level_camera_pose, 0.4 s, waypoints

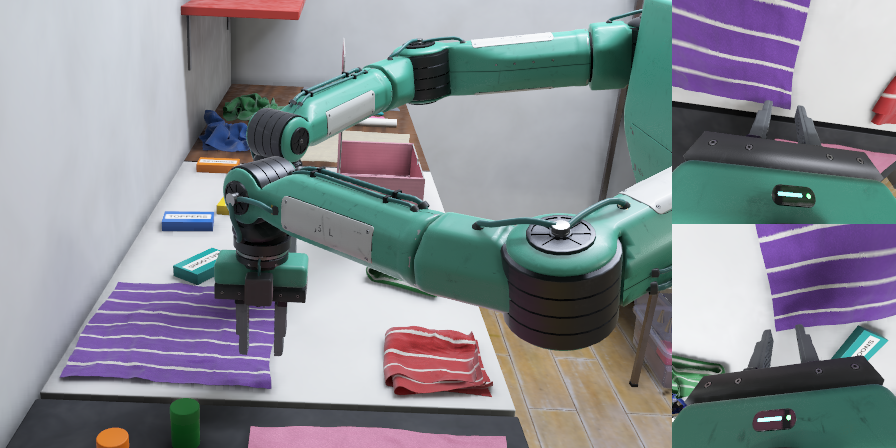R -72 511 1074, -1 100 0, -100 -1 2, 33. L -73 514 845, 0 100 0, 100 0 -2, 33. Base. Camera 570, 2 38 93, 100 -4 0
R482628519499600500400499502033 L482628461500600500600500498033 B500500500

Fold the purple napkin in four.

R483639519 L481639462500600500600500498033
